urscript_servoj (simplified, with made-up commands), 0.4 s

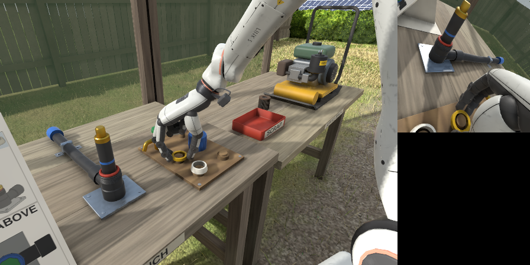R joints 8 19 110 35 55 -117, 596 59 37, 0 -1 -100, 48 88 0, 39, tips 22 35 176, 34 94 178, 9 97 178, -14 57 86, -30 57 78. Torso joints 398. Base. Camera 41 266 427, 79 -39 -48, -44 -90 0
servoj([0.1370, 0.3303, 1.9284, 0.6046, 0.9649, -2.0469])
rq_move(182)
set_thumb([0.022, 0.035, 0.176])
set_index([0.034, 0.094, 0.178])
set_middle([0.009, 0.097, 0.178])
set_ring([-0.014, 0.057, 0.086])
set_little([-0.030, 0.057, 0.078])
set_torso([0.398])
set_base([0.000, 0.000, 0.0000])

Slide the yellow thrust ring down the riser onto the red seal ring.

servoj([0.1363, 0.3156, 1.9231, 0.5862, 0.9803, -2.0305])
rq_move(210)
set_thumb([0.022, 0.043, 0.175])
set_index([0.034, 0.090, 0.177])
set_middle([0.009, 0.093, 0.176])
set_ring([-0.015, 0.058, 0.081])
set_little([-0.030, 0.059, 0.074])
